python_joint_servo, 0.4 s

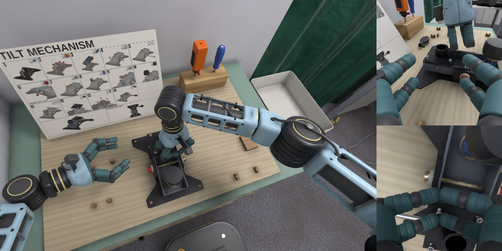R joints 78 -11 -83 47 84 -98 -44, 469 78 71, -21 -4 -98, -21 98 0, 0, tips 19 -6 108, 19 7 108, -19 8 108, -19 -8 108. L joints 38 72 -57 87 161 -61 -13, 492 247 125, 24 -94 -22, -97 -25 -1, 59, tips 19 38 131, 19 -38 131, -19 -37 132, -19 38 131. Torso joints 640. Base. Camera 253 182 692, 42 -25 -87, -33 -94 11
right.servo_j([1.369, -0.191, -1.446, 0.829, 1.472, -1.702, -0.764])
right.gripper.move(0.000)
right.move_thumb(0.019, -0.006, 0.108)
right.move_index(0.019, 0.007, 0.108)
right.move_middle(-0.019, 0.008, 0.108)
right.move_ring(-0.019, -0.008, 0.108)
left.servo_j([0.665, 1.253, -0.986, 1.513, 2.806, -1.063, -0.234])
left.gripper.move(0.059)
left.move_thumb(0.019, 0.038, 0.131)
left.move_index(0.019, -0.038, 0.131)
left.move_middle(-0.019, -0.037, 0.132)
left.move_ring(-0.019, 0.038, 0.131)
torso.move(0.640)
base.move(0.000, 0.000, 0.000)

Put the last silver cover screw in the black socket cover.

right.servo_j([1.382, -0.189, -1.434, 0.837, 1.479, -1.722, -0.758])
right.move_thumb(0.019, -0.004, 0.108)
right.move_index(0.019, 0.006, 0.107)
right.move_middle(-0.019, 0.005, 0.107)
right.move_ring(-0.019, -0.005, 0.107)
left.servo_j([0.664, 1.255, -0.986, 1.516, 2.807, -1.061, -0.234])
left.gripper.move(0.060)
left.move_middle(-0.019, -0.038, 0.132)
left.move_ring(-0.019, 0.038, 0.132)
